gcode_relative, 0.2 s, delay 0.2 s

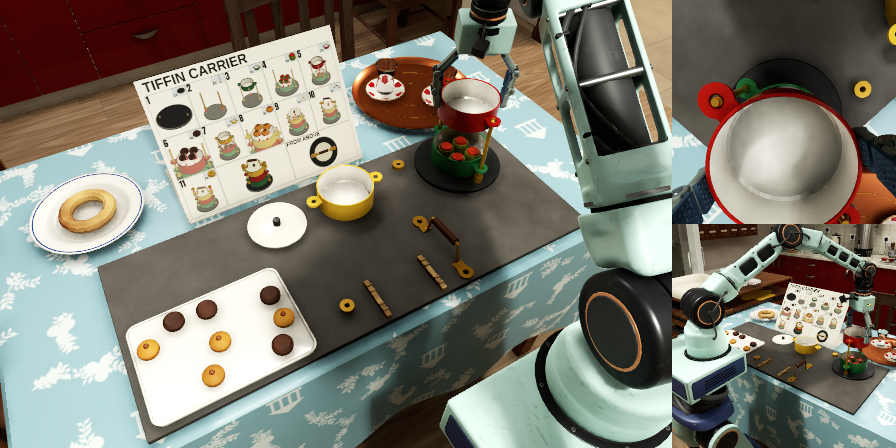R 600 -270 187, 1 0 -100, 50 87 0, 119. Base. Camera -45 368 829, 58 -29 -76, -47 -88 -2

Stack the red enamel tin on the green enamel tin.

G91 G1 X0.3 Y0.0 Z-32.0 A0.0 B0.0 C0.0 S106.9
